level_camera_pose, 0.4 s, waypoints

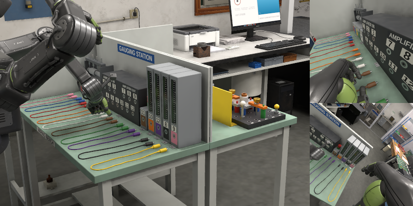R -249 270 1462, 0 100 0, 85 0 53, 96, tips 15 -12 123, 21 106 124, 4 106 125, -13 107 122, -28 104 102. L -219 661 1872, 41 88 25, 50 2 -87, 9, tips 18 -30 106, 18 -64 108, 6 -44 74, -10 -40 66, -21 -39 59. Base. Camera 710, -1 31 95, 100 3 0
R438568616500600500585500553096t500500500i500500500m500500500r500500500l500500500 L445665718541588525550502413009t500500500i500500500m500500500r500500500l500500500 B500500500

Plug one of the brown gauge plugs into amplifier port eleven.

L450678722540588525550501413009l499500500
